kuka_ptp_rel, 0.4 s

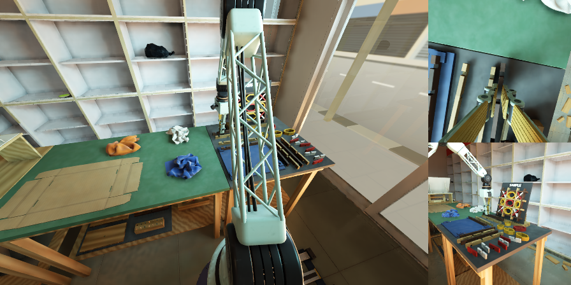R joints 46 41 94 0 44 -105, 612 -593 57, 1 -1 -100, 86 -51 1, 11. Torso joints 28. Base. Camera 37 145 651, 52 -59 -61, -75 -66 0

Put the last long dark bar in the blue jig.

PTP_REL {A1 1.20, A2 -5.67, A3 8.10, A4 0.09, A5 -2.06, A6 -0.79}
GRIP(0.0)
